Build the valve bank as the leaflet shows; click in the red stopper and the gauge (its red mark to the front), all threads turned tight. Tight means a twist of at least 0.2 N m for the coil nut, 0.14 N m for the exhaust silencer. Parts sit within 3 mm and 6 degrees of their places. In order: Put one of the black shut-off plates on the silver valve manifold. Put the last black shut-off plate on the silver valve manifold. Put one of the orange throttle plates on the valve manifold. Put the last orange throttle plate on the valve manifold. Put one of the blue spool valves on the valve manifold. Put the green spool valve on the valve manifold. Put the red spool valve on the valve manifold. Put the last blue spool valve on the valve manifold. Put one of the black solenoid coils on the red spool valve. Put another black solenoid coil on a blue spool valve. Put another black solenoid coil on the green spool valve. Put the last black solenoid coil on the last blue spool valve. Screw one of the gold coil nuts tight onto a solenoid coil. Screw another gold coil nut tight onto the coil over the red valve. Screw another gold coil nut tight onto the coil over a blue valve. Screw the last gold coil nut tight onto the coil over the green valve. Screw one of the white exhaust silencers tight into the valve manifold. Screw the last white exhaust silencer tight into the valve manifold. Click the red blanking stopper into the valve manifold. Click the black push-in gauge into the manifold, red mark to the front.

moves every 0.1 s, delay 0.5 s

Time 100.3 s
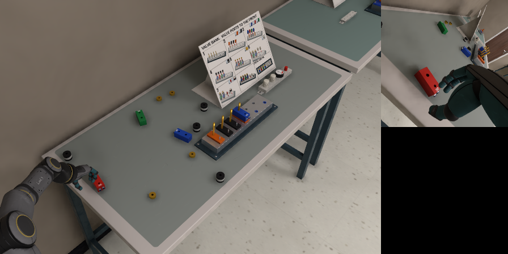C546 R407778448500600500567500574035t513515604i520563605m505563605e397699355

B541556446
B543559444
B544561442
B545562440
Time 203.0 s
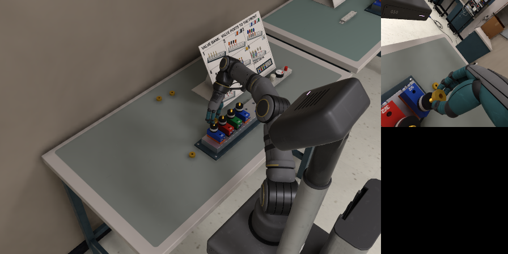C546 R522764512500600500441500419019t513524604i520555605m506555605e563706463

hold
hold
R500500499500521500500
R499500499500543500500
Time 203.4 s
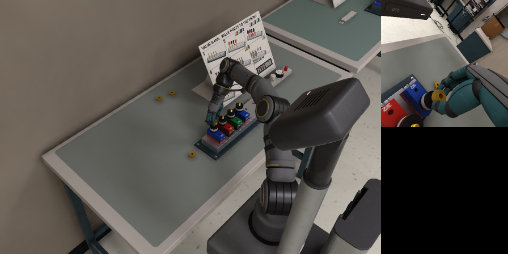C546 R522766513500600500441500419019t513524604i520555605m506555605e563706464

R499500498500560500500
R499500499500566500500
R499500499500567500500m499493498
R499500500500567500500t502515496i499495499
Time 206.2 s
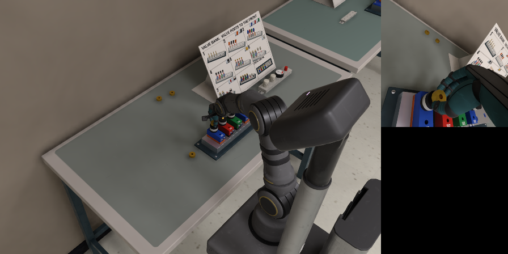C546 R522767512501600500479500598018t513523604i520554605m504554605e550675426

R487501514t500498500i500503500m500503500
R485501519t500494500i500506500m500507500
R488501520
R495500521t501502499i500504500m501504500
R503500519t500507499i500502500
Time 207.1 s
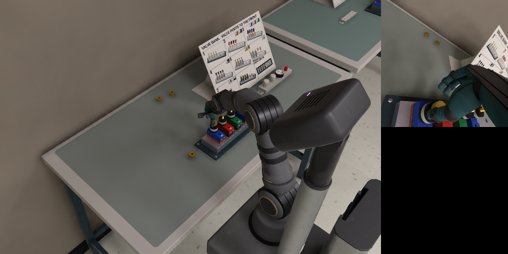C546 R517767517501600500479500598041t514508605i520561605m505562605e547678431

R513501487t492498500
R506501483t494495501
R497500483t499494501
R490500486t501494501
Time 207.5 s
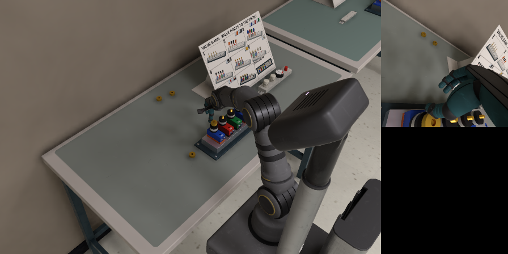C546 R519767522500600500480500598031t518519604i520563605m505563605e548679433

R485500493t504495501
R482500499t506496501
R483500507t508498501
R487500514t509502501
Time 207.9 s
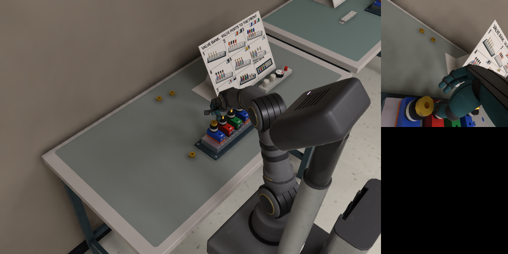C546 R524767518500600500479500598030t508520603i520563605m505563605e550677430

R494500519t508507500
R502500520t505510500
R510500516t501512500
R516499510t497511499
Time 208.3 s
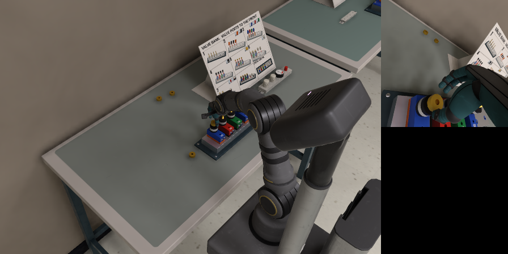C546 R520767515501600500479500598040t507510604i520563605m505563605e548677429

R518500502t495508499
R518500494t494503500
R512501487t492498500
R506501483t492494501
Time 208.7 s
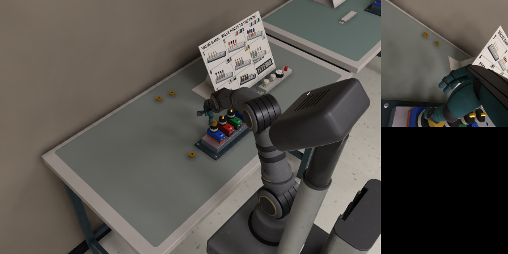C546 R517767520501600500479500598040t520510605i520563605m505563605e547679433

R498501483t493490501
R491501485t497487502
R485501491t501486502
R482501498t505488502
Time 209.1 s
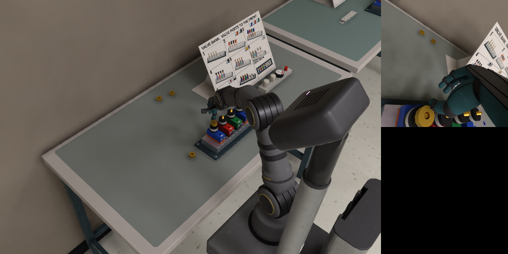C546 R523767521500600501479499598025t518525603i520563605m505563605e550678432

R483501507t508493501
R487500514t510498501
R494500518t509504501
R501500519t507509500
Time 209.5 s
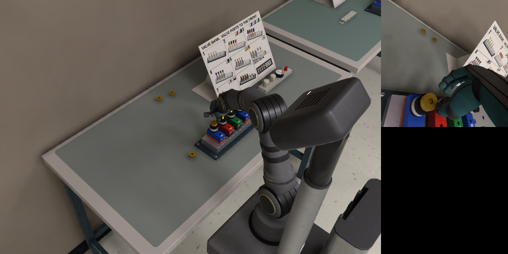C546 R523767516500600500479500598031t505520603i520563605m505563605e550676429

R509500516t503513500
R515500511t498514499
R518500503t496512499
R519501495t493507500
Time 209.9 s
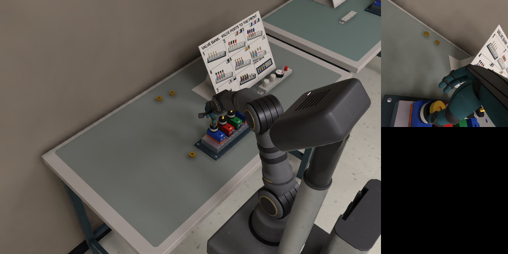C546 R518767517501600500479500598047t512503605i520563605m505563605e547678431

R514501487t492501500
R507501483t490496501
R498501482t490491501
R491501484t493487502
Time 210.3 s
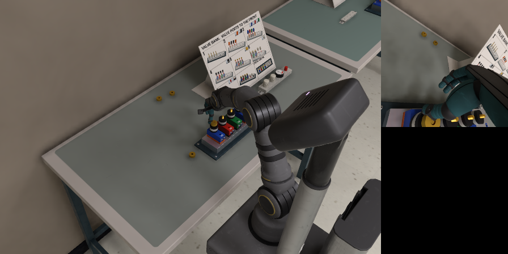C546 R519767522500600500479500598034t523516604i520563605m505563605e548679433

R485502490t498484503
R482502498t503484503
R482502506t507488502
R486500513t510495501
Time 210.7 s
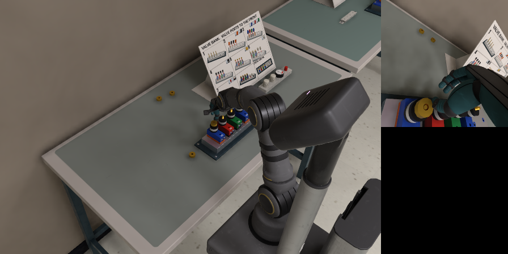C546 R524767519500600501479499598021t512529602i520563605m505563605e550677430

R494500518t511502501
R501499520t512509501
R508500518t510515501
R513500515t507521500
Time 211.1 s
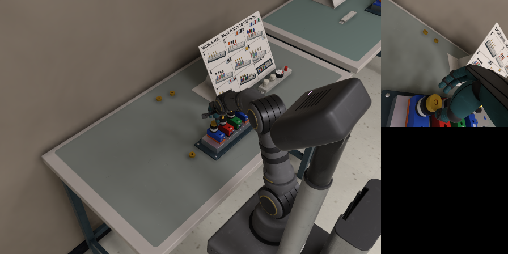C546 R520768515501600500479500598040t502510604i520563605m505563605e548677429

R518500509t502527500
R520499503t499531499
R517499494t496535498
R511500486t492537497
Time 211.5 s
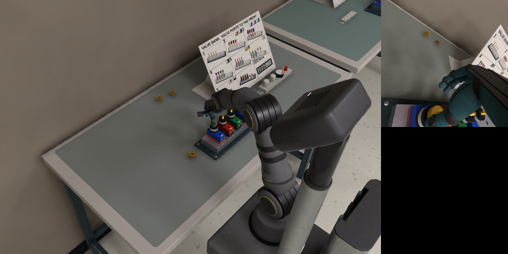C546 R518768519501600500479501598054t514496604i520563605m505563605e547679433

R501500482t490536495
R491500482t491531494
R488499487t493523493
Rt497516495
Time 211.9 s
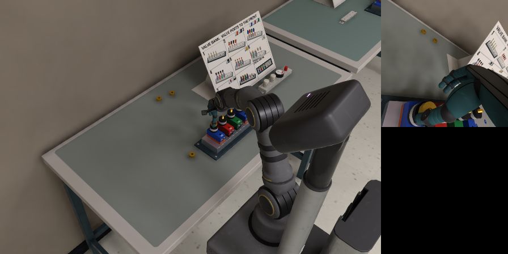C546 R523768519501600500479500598052t527498604i520563605m505563605e550678432

Rt501510497
Rt504506498
Rt505504499
Rt506501500
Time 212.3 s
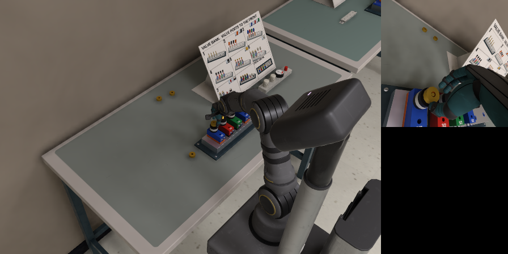C546 R524768513501600500479500598026t513525603i520563605m505563605e550676427

Rt508499501
R500493501t509498501
R503489499t508497501
R501487500t507497501
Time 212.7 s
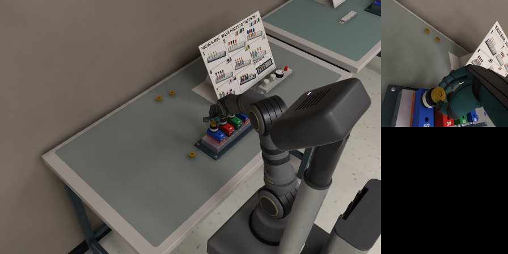C546 R523768512501600500479500598022t507528601i520563605m505563605e550675426

R497491502t503496501
R495501503t498494501
R497511502t496494501
R499512501
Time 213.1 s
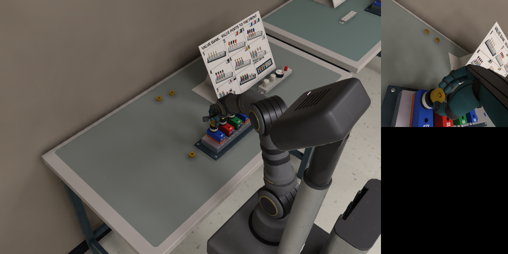C546 R523766512500600501479500598027t514523603i520563605m505563605e551675426

hold
hold
hold
hold
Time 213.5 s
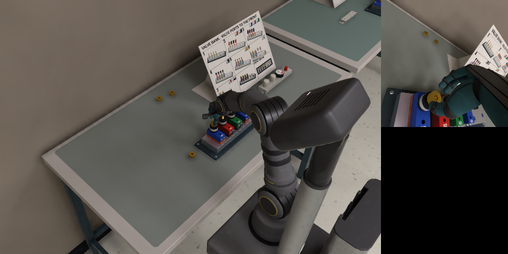C546 R522766512501600500479500598032t515518604i520563605m505563605e551675426

R499501500500501501500t499506500i500495500m500494500
R498501500t499511500i500489500m500489500
R497501500499502501500t500506499i500498500m500497499
R498500500499502500500t501516495i499493498m500493497
R499500501500502500500t503526489i498489496m499488494
R500499501500502500500t504532485i498485494m499484493
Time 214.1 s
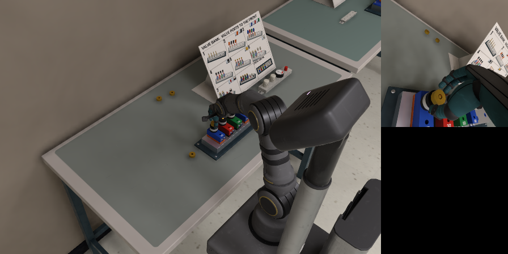C546 R522768512500600500479500598034t513516605i520563605m505563605e550675426

R500499502500502500500t504530486i498487495
R500499502500505500500i498488496m499484493
R500500502500515500500
R501500502500527500500t503530486
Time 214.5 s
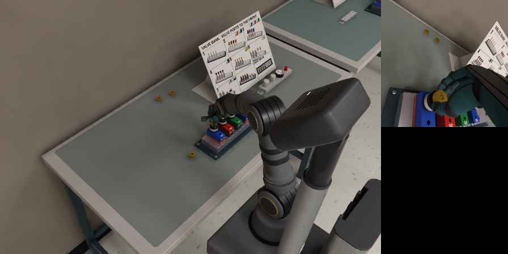C546 R521768512500600500481500598018t513524604i520555604m506556605e549676426

R501499502500536499500
R501499502501540499500
R501499501501541499500
R502499501501541499500t501527488i499489496m501487494
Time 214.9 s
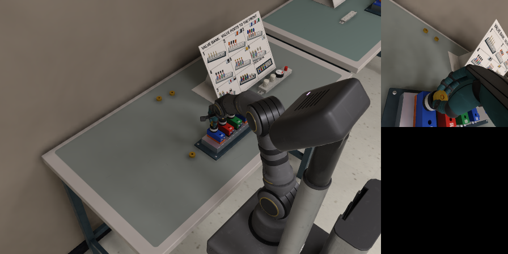C546 R521768512500600500485500599016t513526604i519553604m504555604e547676426

R502499501500542500500t500521492i499492497m501490496
R502499501500542500500t500522491i499491497m501489496
R502499500500541500500
R502499500500541500500t503525490i499490497m500487495
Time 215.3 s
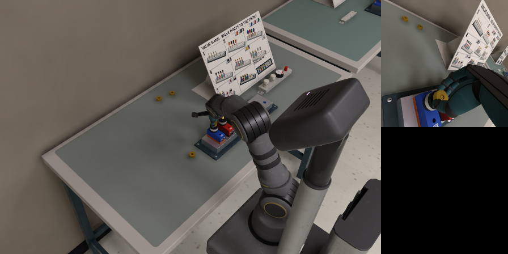C546 R521768512500600499523501597016t514526604i519553604m503555604e534680422

R502499500500541500500t504528488i498489496m499485493
R502499500500542500500t505528487m499484493
R502499499499542500500t506527488
R502499499499542500500
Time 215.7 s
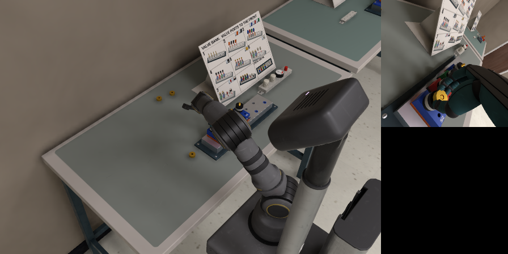C546 R521768512499600500565500576016t511525604i520553604m505556605e523688423

R502499498499541500500
R502499498499540500500t508526489i499491497m499484493
R502499498499533500500
R501499497499525501500t510525490
